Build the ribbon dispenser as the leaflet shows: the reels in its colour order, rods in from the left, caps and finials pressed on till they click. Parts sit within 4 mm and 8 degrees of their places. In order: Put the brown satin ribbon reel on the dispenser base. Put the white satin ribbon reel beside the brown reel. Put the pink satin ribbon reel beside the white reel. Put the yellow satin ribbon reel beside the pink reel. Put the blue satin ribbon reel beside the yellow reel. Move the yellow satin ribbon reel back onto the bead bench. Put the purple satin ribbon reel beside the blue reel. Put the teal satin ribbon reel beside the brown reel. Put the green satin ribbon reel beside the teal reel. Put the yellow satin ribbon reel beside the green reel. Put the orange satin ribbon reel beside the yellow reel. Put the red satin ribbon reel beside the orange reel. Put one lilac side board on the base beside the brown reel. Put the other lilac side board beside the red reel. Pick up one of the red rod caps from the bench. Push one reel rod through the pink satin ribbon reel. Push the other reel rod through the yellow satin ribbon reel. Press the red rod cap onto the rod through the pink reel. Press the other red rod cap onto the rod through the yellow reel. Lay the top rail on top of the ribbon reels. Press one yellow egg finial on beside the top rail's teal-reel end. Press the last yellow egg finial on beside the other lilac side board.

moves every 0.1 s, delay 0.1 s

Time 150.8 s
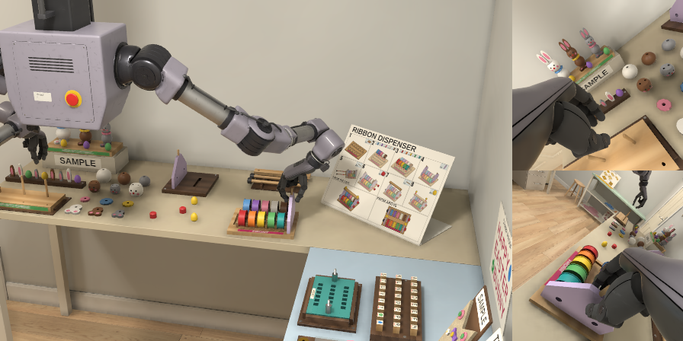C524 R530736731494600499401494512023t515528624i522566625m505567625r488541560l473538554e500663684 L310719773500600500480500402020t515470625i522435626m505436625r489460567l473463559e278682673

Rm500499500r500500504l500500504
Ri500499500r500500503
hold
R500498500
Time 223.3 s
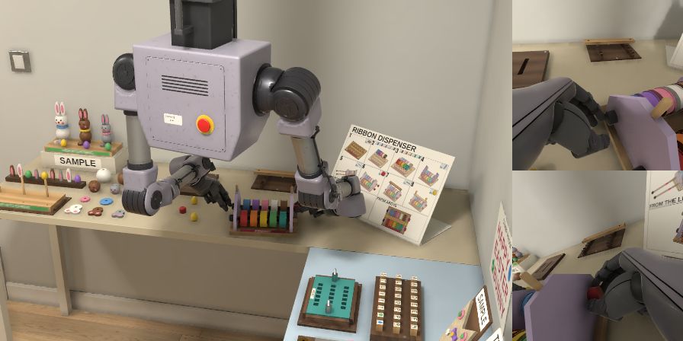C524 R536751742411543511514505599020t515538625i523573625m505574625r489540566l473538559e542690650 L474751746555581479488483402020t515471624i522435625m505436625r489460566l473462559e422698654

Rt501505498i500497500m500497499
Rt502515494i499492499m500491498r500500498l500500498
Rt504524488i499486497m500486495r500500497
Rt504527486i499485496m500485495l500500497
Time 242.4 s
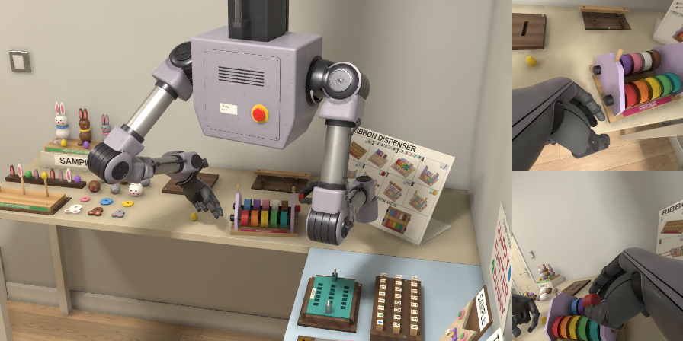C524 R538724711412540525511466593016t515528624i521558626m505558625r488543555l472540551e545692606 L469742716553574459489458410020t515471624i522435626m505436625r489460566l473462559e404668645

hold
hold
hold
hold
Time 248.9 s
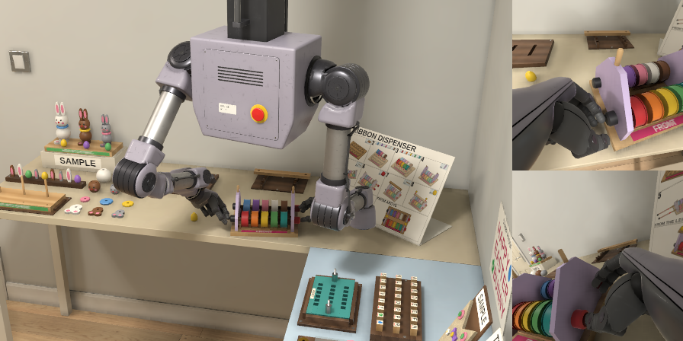C524 R539749730410543512504481598038t511519624i523573625m505572625r489541566l473538559e551699637 L475751723555582483495483402018t515471624i522440624m505436625r489460566l473462559e422675637

Rt510505501 Li501492503
Li501491503
Rt510505501 Li501490503
Rt511505501 Li501490503
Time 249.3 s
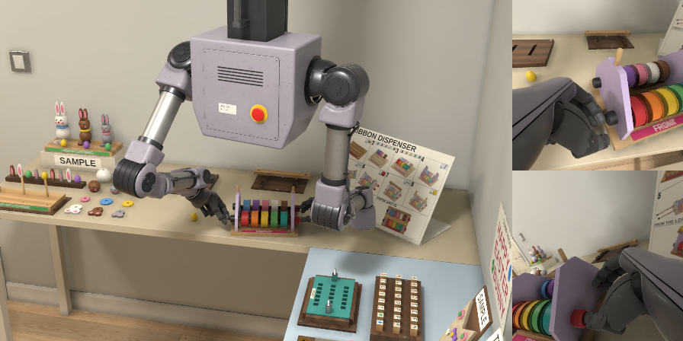C524 R540749730411543512504480598038t512520624i523573625m505572625r489541566l473538559e551699637 L474751723555582483495483402018t515471624i522439624m505436625r489460566l473462559e422675636

R490502500t511506501 L506500501i501489503
R496502499t512506501 L502500501500499498500i501489503
R501502499 L499500501i501489503
R502501500 Li501491502
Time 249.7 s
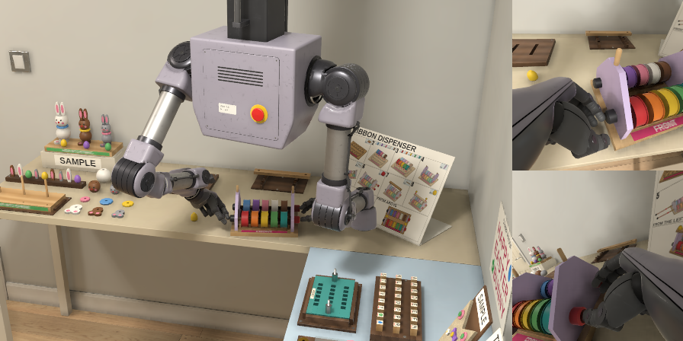C524 R540749730410542512504480598034t517523625i523573625m505572625r489541566l473538559e552699636 L474751723556581483496482402020t515471624i522435626m505436625r489460566l473462559e421675637

R501502495t505501499
R499504484500500501500t502500499
R496504479t501499499 Li500497500
R492503486500500500500t496497500 Li500502499
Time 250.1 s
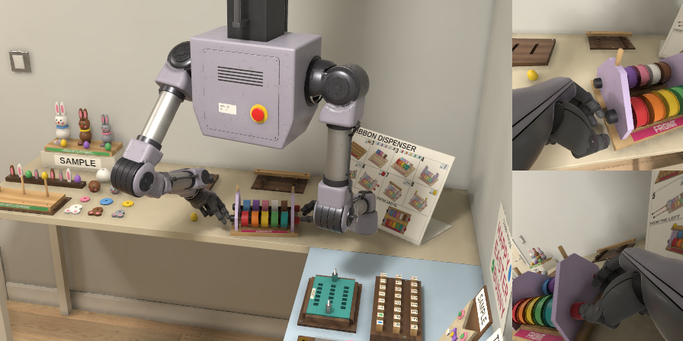C524 R541751726410541513505480598032t523525625i523573625m505572625r489541566l473538559e553699634 L474751723557581483495483402024t515471624i523428627m505436625r489460566l473462559e421674637

R489501496t493497500 Li499507498
R489500501t493497500 Li499507498
R492500501t495498500
hold
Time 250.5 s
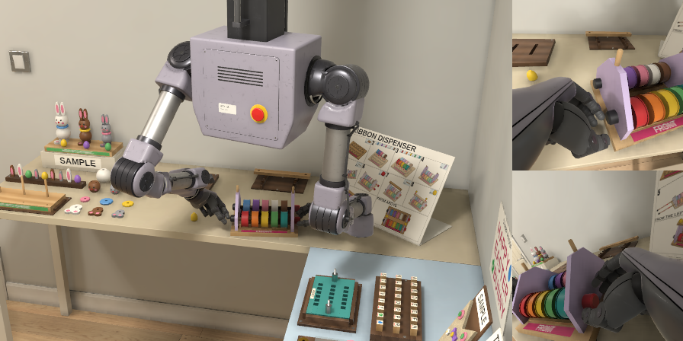C524 R537751724410541513505480598035t517522625i523573625m505572625r489541566l473538559e549698631 L474751723557581483495483402020t515471624i522434625m505436625r489460566l473462559e421675637

hold
hold
Rt500504500i500497500m500497500
Rt500506500i500496500m500495500
Ri500496500
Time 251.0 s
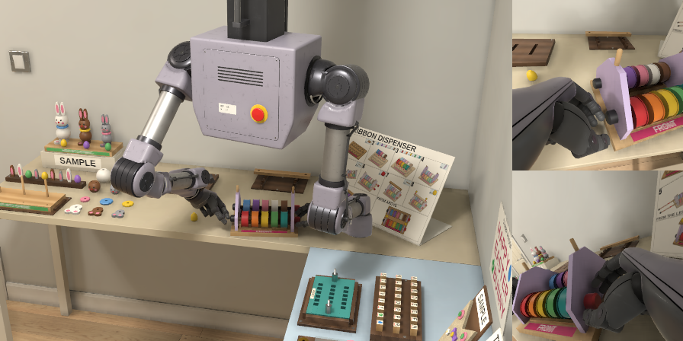C524 R536751724410541513505480598031t515525625i523570625m505570625r489541566l473538559e548698631 L474751723557581483495483402020t515471624i522435625m505436625r489460566l473462559e421675637

Rt500505500i500496500m500495500
Rt500505500i500496500m500495500
Rt500505500i500496500m500495500
Rt500499500i500495500m500495500
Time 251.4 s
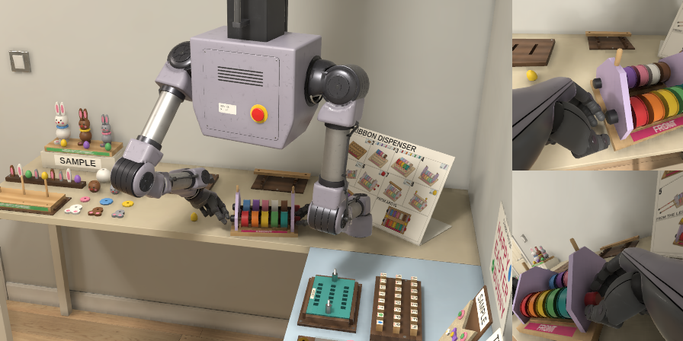C524 R536751724410541513505480598021t515529625i522566625m505564625r489541566l473538559e548698631 L474751723557581483495483402020t515471624i522435625m505436625r489460566l473462559e421675637

Ri500495500m500501500
Ri500495500m500501499
Ri500495500
Rt500506499i500498500m500497500
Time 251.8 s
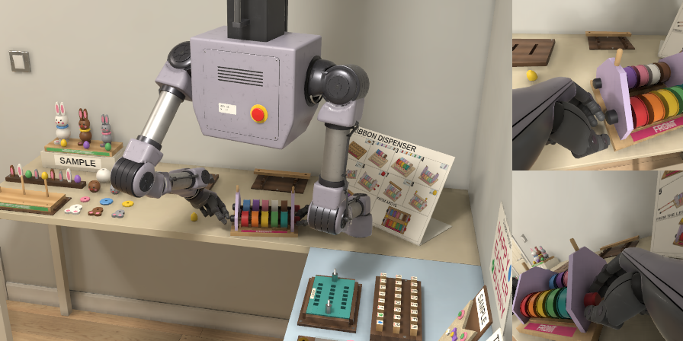C524 R536751724410541513505480598021t515527625i522561626m505565625r489541566l473538559e548698631 L474751723557581483495483402020t515471624i522435625m505436625r489460566l473462559e421675637

Rt501515496i500495498m500493498r500500498l500500499
Rt501519494i500494497m500492497r500500497l500500497
Ri499491497m500492497
Rt502520493i499489496m500491496r500500497
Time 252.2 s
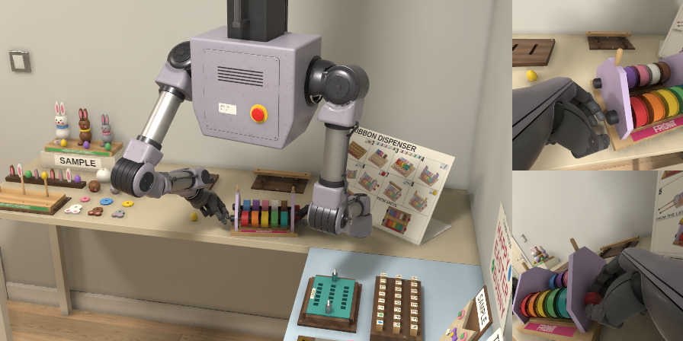C524 R536751724410541513505480598017t515530624i522561625m505563625r489541564l473538557e548698631 L474751723557581483495483402020t515471624i522435625m505436625r489460566l473462559e421675637

Rt503522492i499487495m500489495r500500497l500500498
Rl500500498
Ri499488496r500500497l500500498
Rm500490496l500501498
R500500500500499500500 L500500499
R500500499r500501498l500501498 L499500498500499500500
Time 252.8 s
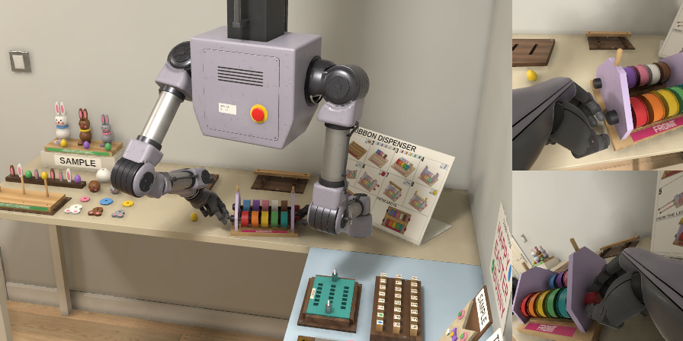C524 R536751724410541513505480598016t515531624i522561625m505562624r488541559l473538554e548698631 L474751723557581483495483402020t515471624i522435625m505436625r489460566l473462559e421675637

R501500499500499501500 L498500497
R502500499 L497501498
R504500500500499500500r500501498l500501499 L496500500
R505500500
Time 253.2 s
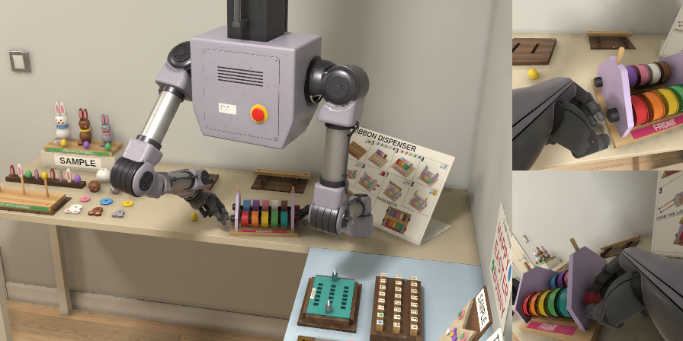C524 R536751724409540512504480598016t515531624i522561625m505562625r488542557l472539552e549698631 L473751722557581484496483402020t515471624i522435625m505436625r489460566l473462559e421674636

R505500500 L499500500
Rt502525491i499486495m500488495r500501500
Rt503528489i499484494m500486494
Rt503531487i499482493m500485493
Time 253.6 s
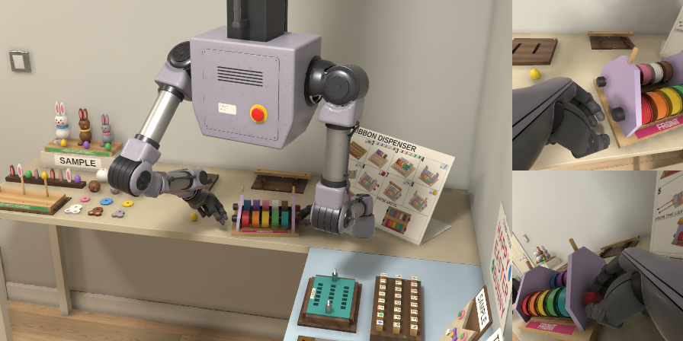C524 R538751724409541512504480598016t515531624i522561625m505562625r488543556l472540551e551698632 L473751722557581483496483402020t515471624i522435625m505436625r489460566l473462559e419673637

hold
R501499500t502518494i499490497m500492497
R498500501500499500500t500502500i500499500m500499500
R496500501500498501500t500499500i500501500m500501500
Ri500501500
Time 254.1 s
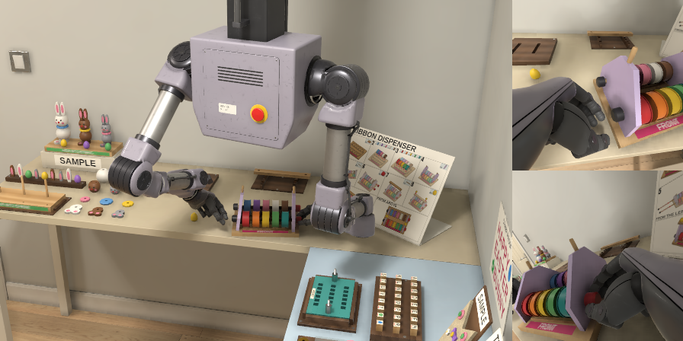C524 R537751724409540511503480598018t515529625i522561626m505562625r488543556l472540551e551698632 L473751722557581483496483402020t515471624i522435625m505436625r489460566l473462559e419673637

Rt500500499i500501500m500501500
Ri500501500m500501500
R503495500t500496500i500505500m500505500
R510487499t500492500i501511500m500510500r500498504l500499504
